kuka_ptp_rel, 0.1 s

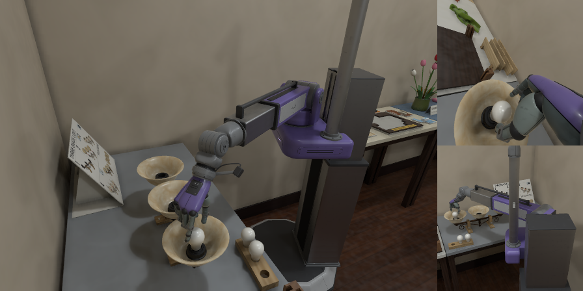R joints -53 91 178 5 -52 -8, 491 636 211, 1 2 -100, 51 86 2, 38, tips 15 8 122, 15 87 123, 7 36 85, -8 30 74, -18 31 65. Torso joints 703. Base. Camera 447 1177 726, -2 -90 -44, -100 2 1

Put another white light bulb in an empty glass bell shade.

PTP_REL {A1 0.44, A2 0.13, A3 -14.0, A4 2.94, A5 2.10, A6 -4.02}
GRIP(40.6)
SET_index({index_x -0.2, index_y 1.2, index_z -0.2})
SET_ring({ring_x 0.0, ring_y 0.7, ring_z 1.8})
SET_little({little_x -0.2, little_y 0.6, little_z 1.2})
